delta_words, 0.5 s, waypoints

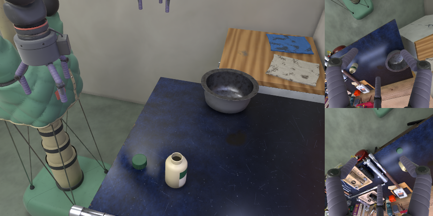R -263 370 512, 1 100 0, 31 -1 95, 102. L -22 324 967, 0 100 0, 28 0 96, 102. Camera 1628, 0 64 77, 100 0 0

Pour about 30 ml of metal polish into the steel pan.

R right 58 down 59 near 9 tipaway 6 cw 29 tipright 11
